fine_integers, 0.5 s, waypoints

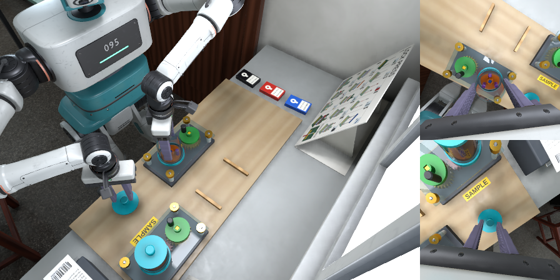R 373 -226 65, 0 -1 -100, -65 -76 1, 37. L 368 -23 116, 0 0 -100, 67 -74 0, 78. Base. Camera 820 -324 909, -38 42 -82, 73 68 0
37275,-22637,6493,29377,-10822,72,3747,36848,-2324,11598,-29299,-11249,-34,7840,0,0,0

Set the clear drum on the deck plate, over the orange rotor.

37282,-22573,6511,29365,-10847,86,3747,36840,-2251,10715,-29295,-11271,-39,7053,-6,-2,0
